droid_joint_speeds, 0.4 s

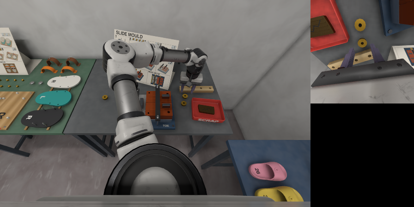R joints -24 103 107 95 -101 -72 -59, 742 -190 49, 1 1 -100, 15 99 1, 48. Torso joints 648. Base. Head 0 54. Camera 243 0 609, 58 0 -81, 0 -100 0

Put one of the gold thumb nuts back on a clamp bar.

[0.01, -0.03, 0.02, -0.01, 0.03, 0.02, 0.00, 0.57, 0.000, 0.000, 0.000, 0.000, 0.00, 0.00]
